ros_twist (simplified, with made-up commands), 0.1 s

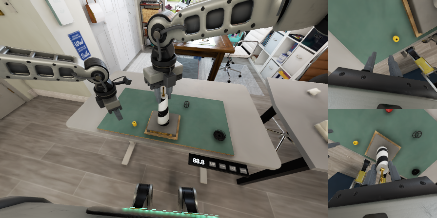R 414 27 194, 0 0 -100, 58 -82 0, 33. L 404 228 90, 0 0 -100, -82 -58 0, 34. Base. Head 4 49. Camera 117 5 470, 66 4 -75, 7 -100 0

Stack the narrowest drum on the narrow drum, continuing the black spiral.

right_twist: {linear: {x: 0.000, y: 0.000, z: 0.000}, angular: {x: 0.00, y: 0.00, z: 0.00}}
right_gripper: {position: 0.049}
left_twist: {linear: {x: 0.000, y: 0.000, z: 0.000}, angular: {x: 0.00, y: 0.00, z: 0.00}}
left_gripper: {position: 0.034}
cmd_vel: {linear: {x: 0.000, y: 0.000}, angular: {z: 0.00}}
head: {pan: 0.00, tilt: 0.00}
